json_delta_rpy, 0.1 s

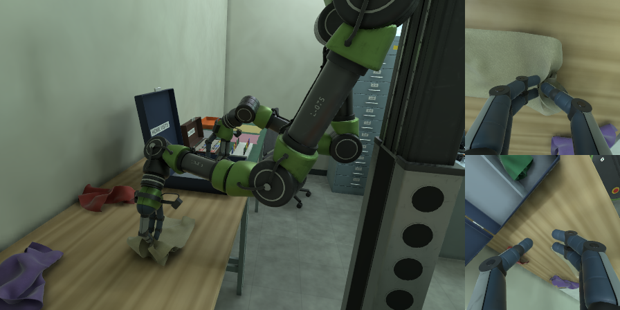R 458 -241 1002, 32 8 -94, -76 62 -21, 30, tips 0 -24 146, 12 23 146, -12 23 147. L 538 125 881, 4 1 -100, 0 100 1, 0, tips 0 6 145, 12 -12 146, -12 -11 146. Base. Camera 209 767 1356, 16 -94 -31, -98 -18 5

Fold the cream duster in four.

{"left": {"position": {"x": -0.3, "y": -0.8, "z": 1.1}}}
